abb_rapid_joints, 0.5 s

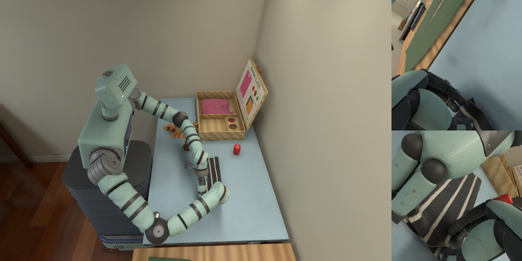R joints 53 49 -38 86 109 -77 -37, 562 -176 20, 17 -1 -99, 6 100 0, 20, tips 13 23 104, 18 56 105, 3 56 105. L joints 77 10 -65 74 83 -63 -1, 478 -175 19, 13 1 -99, -2 100 0, 20, tips 13 -23 105, 18 -55 105, 3 -56 105. Torso joints 189. Base. Camera 411 -762 1042, 3 72 -70, 100 -3 2
T_ROB_R: MoveAbsJ [53.3,49.1,-38.2,86.2,108.8,-77.0,-37.0], vmax, fine, tool0;
T_ROB_R: g_MoveTo 20.3;
T_ROB_R: Set_thumb [12.7,22.8,104.4];
T_ROB_R: Set_index [17.6,55.7,105.2];
T_ROB_R: Set_middle [3.2,55.7,105.2];
T_ROB_L: MoveAbsJ [77.2,10.0,-65.1,73.8,83.1,-63.2,-0.9], vmax, fine, tool0;
T_ROB_L: g_MoveTo 19.6;
T_ROB_L: Set_thumb [12.5,-23.4,104.5];
T_ROB_L: Set_index [17.6,-55.5,105.3];
T_ROB_L: Set_middle [3.4,-55.7,105.3];
Set_torso [188.5];
Set_base [0.0,0.0,0.0];

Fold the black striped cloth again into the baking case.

T_ROB_R: MoveAbsJ [53.0,50.4,-37.5,86.3,110.3,-77.7,-37.8], vmax, fine, tool0;
T_ROB_R: g_MoveTo 25.0;
T_ROB_R: Set_thumb [12.8,20.4,104.5];
T_ROB_R: Set_index [17.6,57.5,105.4];
T_ROB_R: Set_middle [3.2,58.2,105.5];
T_ROB_L: MoveAbsJ [78.2,8.2,-65.0,71.5,83.2,-63.1,-1.1], vmax, fine, tool0;
T_ROB_L: g_MoveTo 24.3;
T_ROB_L: Set_thumb [12.6,-20.9,104.6];
T_ROB_L: Set_index [17.6,-57.4,105.4];
T_ROB_L: Set_middle [3.4,-57.7,105.4];
Set_base [0.0,-0.1,0.0];
